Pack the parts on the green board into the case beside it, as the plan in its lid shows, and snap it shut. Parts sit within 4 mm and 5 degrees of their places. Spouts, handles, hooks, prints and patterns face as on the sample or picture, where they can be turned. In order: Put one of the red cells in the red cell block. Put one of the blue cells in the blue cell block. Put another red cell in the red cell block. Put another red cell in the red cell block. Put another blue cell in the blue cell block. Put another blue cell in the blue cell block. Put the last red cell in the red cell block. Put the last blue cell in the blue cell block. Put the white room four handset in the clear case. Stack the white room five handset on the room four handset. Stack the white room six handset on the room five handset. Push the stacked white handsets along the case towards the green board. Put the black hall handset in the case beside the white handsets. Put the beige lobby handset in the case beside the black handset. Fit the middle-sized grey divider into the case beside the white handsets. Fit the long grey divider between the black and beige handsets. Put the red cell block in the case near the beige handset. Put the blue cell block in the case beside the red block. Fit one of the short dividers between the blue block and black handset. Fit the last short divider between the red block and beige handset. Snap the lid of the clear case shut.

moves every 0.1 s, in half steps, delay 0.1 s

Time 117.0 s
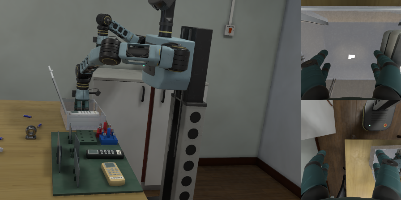C513 R436561752500600500529500404111t519434631i519566631m481566631r481434631e492539791 L426623671500600500532500405106t519561631i519439631m481439631r481561631e463535612

L510500472e500474490
L510498472e502468488
L512498470e500472492
L512498470e502474486
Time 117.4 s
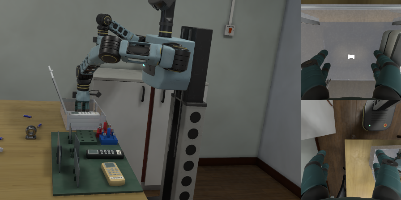C513 R436561752500600500529500404111t519434631i519566631m481566631r481434631e492539791 L427623667500600501531501405106t519561631i519439631m481439631r481561631e463530610

L510498470e502476488
L510500472e502480490
L510498474
L508500480
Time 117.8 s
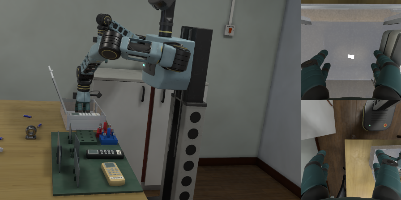C513 R436561752500600500529500404111t519434631i519566631m481566631r481434631e492539791 L428623663500600501532501405106t519561631i519439631m481439631r481561631e463527608

hold
L504498494
hold
hold
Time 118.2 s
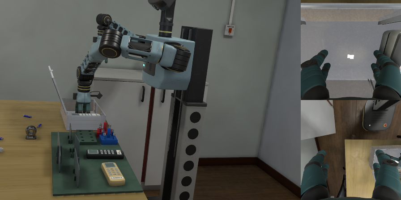C513 R436561752500600500529500404111t519434631i519566631m481566631r481434631e492539791 L429623661500600500532500405106t519561631i519439631m481439631r481561631e464526607

hold
L500498504
L498492508
L498472510
L500448506
L502416502
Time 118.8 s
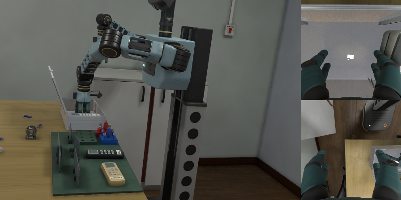C513 R436561752500600500529500404111t519434631i519566631m481566631r481434631e492539791 L429621662500600500532500405106t519561631i519439631m481439631r481561631e464525607

L502392498
L502390498
L502406500
L502438500
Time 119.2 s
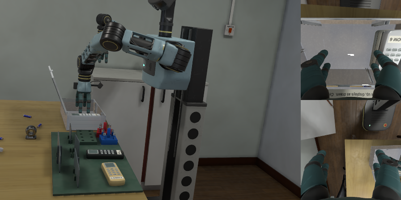C513 R436561752500600500529500404111t519434631i519566631m481566631r481434631e492539791 L428607662500600500532501405106t519561631i519439631m481439631r481561631e466516604

L502466500
hold
hold
hold
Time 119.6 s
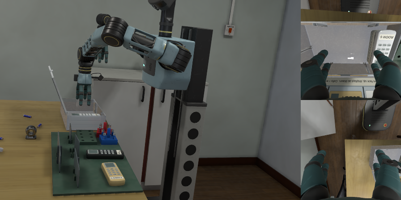C513 R436561752500600500529500404111t519434631i519566631m481566631r481434631e492539791 L428601663500600500532500405106t519561631i519439631m481439631r481561631e466514603

hold
B500499500
B499492500
B498479500
B497466500
